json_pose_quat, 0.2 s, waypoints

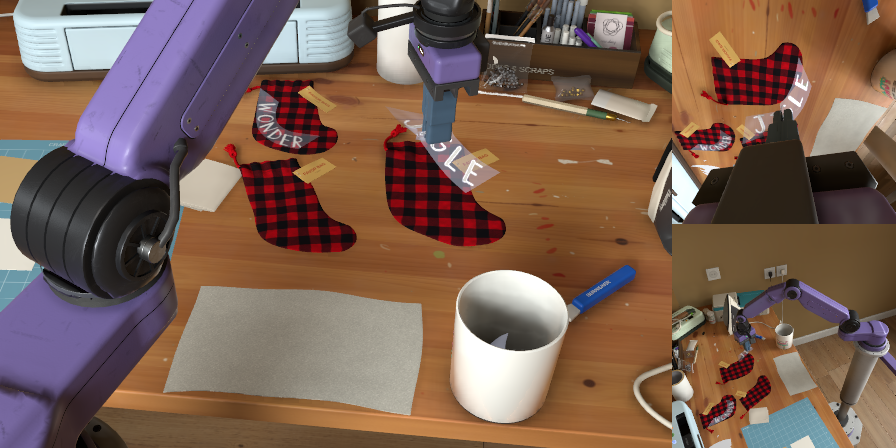R 550 -261 149, 1 0 -100, -94 -35 -1, 2. Camera -253 -243 731, 73 9 -68, 11 -99 -1
{"arm": {"position": [0.550, -0.261, 0.149], "rotation": [0.001, -0.820, 0.572, -0.003], "gripper": 0.002}}

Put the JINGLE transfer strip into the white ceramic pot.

{"arm": {"position": [0.468, -0.288, 0.185], "rotation": [0.001, -0.820, 0.572, 0.002], "gripper": 0.005}}
